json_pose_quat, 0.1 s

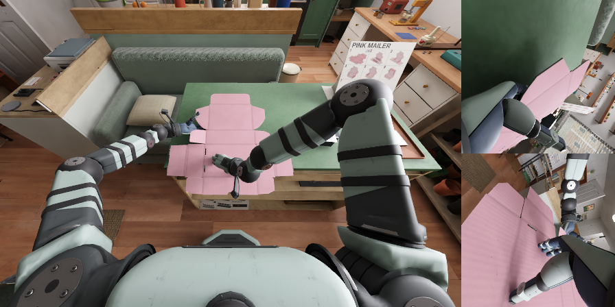R 425 27 862, 33 -4 -94, 49 86 13, 81, tips 15 -11 103, 18 89 104, 3 90 105, -11 90 102. L 636 121 935, 30 -86 42, -28 35 90, 81, tips 13 11 103, 18 -89 104, 3 -89 105, -11 -90 102. Base. Head 0 57. Camera 125 0 1441, 54 0 -84, 0 -100 0
{"right": {"position": [0.425, 0.027, 0.862], "rotation": [0.168, 0.259, 0.951, 0.022], "gripper": 0.081, "thumb": [0.015, -0.011, 0.103], "index": [0.018, 0.089, 0.104], "middle": [0.003, 0.090, 0.105], "ring": [-0.011, 0.090, 0.102]}, "left": {"position": [0.636, 0.121, 0.935], "rotation": [0.819, 0.535, 0.051, 0.201], "gripper": 0.081, "thumb": [0.013, 0.011, 0.103], "index": [0.018, -0.089, 0.104], "middle": [0.003, -0.089, 0.105], "ring": [-0.011, -0.090, 0.102]}, "base": [0.000, 0.000, 0.000], "head": [-0.002, 0.999]}

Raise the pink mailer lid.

{"right": {"position": [0.430, 0.026, 0.864], "rotation": [0.172, 0.218, 0.960, -0.043], "thumb": [0.014, -0.009, 0.104], "middle": [0.003, 0.089, 0.105]}, "left": {"rotation": [0.819, 0.534, 0.052, 0.202], "thumb": [0.013, 0.010, 0.103]}}
